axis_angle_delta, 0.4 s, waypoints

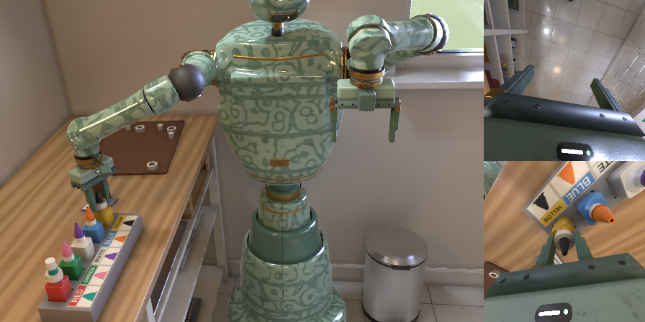R 441 -467 990, 0 1 -100, 88 -47 0, 35. L 534 207 1240, 0 0 -100, 0 100 0, 110. Base. Camera 1537 102 1746, -86 -14 -49, -12 99 -6

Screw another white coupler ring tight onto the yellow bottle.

right position: 0.1 0.0 0.0; rotation: 0.00 0.00 -1.00 50.7; gripper: 2.9
left position: 0.0 0.0 0.0
base: 0.0 0.0 0.0
